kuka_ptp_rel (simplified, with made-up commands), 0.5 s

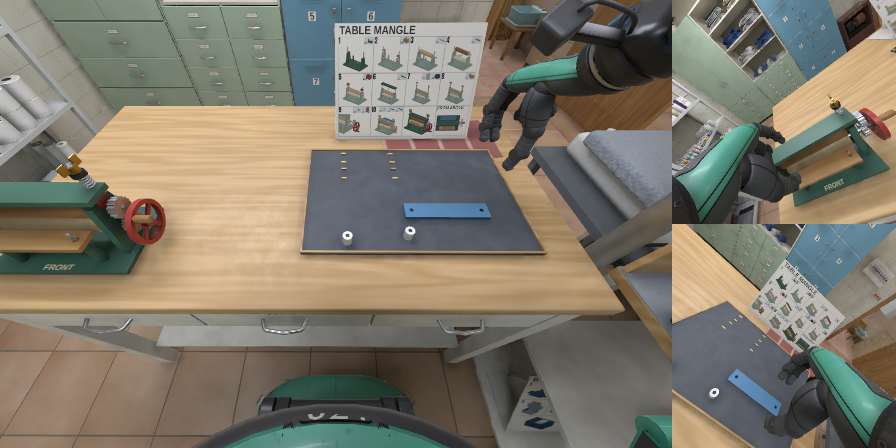R joints 102 78 -78 129 75 -77 47, 456 -245 254, 0 0 -100, 100 8 0, 51, tips 15 7 124, 21 73 125, 4 73 125, -9 33 68, -20 34 62. L joints 76 131 -69 112 115 -43 -16, 334 579 254, 17 2 -99, -98 -10 -17, 24, tips 22 -28 125, 21 -99 125, 5 -36 72, -9 -33 67, -19 -33 62. Torso joints 241. Base. Head 0 46. Camera 134 0 483, 60 0 -80, 0 -100 0

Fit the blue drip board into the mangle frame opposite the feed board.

R: PTP_REL {A1 -11.64, A2 -3.17, A3 -6.26, A4 -5.66, A5 -15.50, A6 11.76, A7 6.02}
R: GRIP(50.9)
L: PTP_REL {A1 0.05, A2 0.03, A3 -0.05, A4 -0.02, A5 0.05, A6 -0.01, A7 -0.08}
L: GRIP(24.3)
